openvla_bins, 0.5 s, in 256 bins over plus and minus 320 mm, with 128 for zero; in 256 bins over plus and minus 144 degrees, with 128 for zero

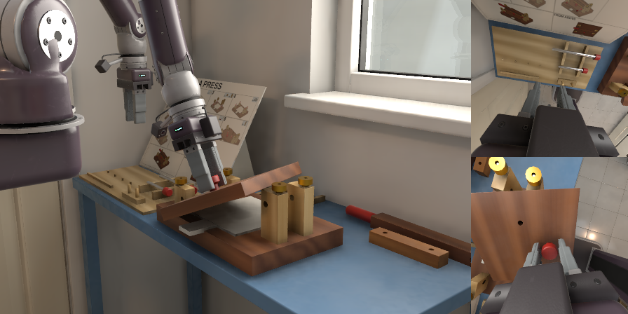R -43 47 971, 32 95 -3, -46 12 -88, 36. L -251 -100 1326, 0 97 24, 59 19 -78, 36. Base. Camera 409, -1 -97 -24

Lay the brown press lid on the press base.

128 129 128 128 128 128 98 128 128 128 128 128 128 97 128 128 128
